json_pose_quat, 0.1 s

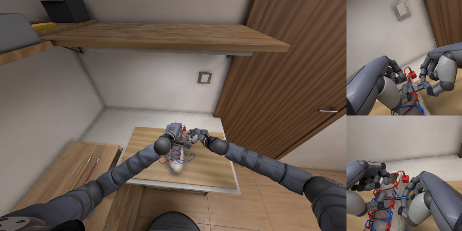R 537 -38 979, 7 76 -65, 99 -13 -3, 0, tips 17 36 106, 19 53 107, 6 43 66, -10 41 60, -21 40 54. L 548 -2 1006, 38 -28 -88, -91 6 -41, 5, tips 18 -32 107, 18 -62 108, 6 -43 74, -10 -40 66, -22 -39 59. Base. Camera 131 7 1560, 71 6 -70, 8 -100 0
{"right": {"position": [0.537, -0.038, 0.979], "rotation": [0.290, -0.685, -0.594, -0.306], "gripper": 0.000, "thumb": [0.017, 0.036, 0.106], "index": [0.019, 0.053, 0.107], "middle": [0.006, 0.043, 0.066], "ring": [-0.010, 0.041, 0.060], "little": [-0.021, 0.040, 0.054]}, "left": {"position": [0.548, -0.002, 1.006], "rotation": [0.053, -0.643, 0.726, -0.239], "gripper": 0.005, "thumb": [0.018, -0.032, 0.107], "index": [0.018, -0.062, 0.108], "middle": [0.006, -0.043, 0.074], "ring": [-0.010, -0.040, 0.066], "little": [-0.022, -0.039, 0.059]}, "base": [0.000, 0.000, 0.000]}

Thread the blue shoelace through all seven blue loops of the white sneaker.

{"right": {"position": [0.541, -0.038, 0.968], "rotation": [0.308, -0.671, -0.595, -0.318], "thumb": [0.017, 0.038, 0.105], "index": [0.019, 0.051, 0.106], "middle": [0.006, 0.043, 0.067]}, "left": {"position": [0.555, 0.003, 0.996], "rotation": [0.055, -0.639, 0.730, -0.236], "gripper": 0.006, "thumb": [0.018, -0.032, 0.106], "index": [0.019, -0.061, 0.108]}}
